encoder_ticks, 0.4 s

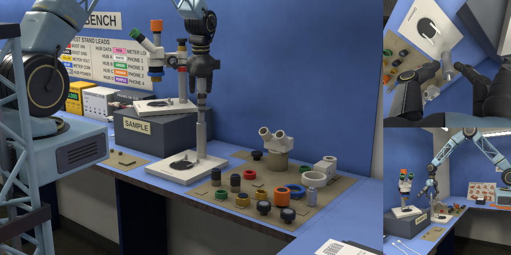R joints 1 36 2 100 1 42 -36, 755 20 222, 5 4 -100, 81 59 6, 32, tips 0 -28 176, 30 125 157, 0 27 178, -30 125 157. Torso joints 625. Base. Camera -526 -855 599, 78 56 -29, 58 -82 -2
2059,2452,2076,3181,2058,2527,1642,32,0,-28,176,30,125,157,0,27,178,-30,125,157,625,0,0,2048

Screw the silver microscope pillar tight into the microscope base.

2164,2474,2212,3155,1966,2571,1195,31,0,-28,176,30,124,157,0,26,179,-30,124,157,624,0,0,2048
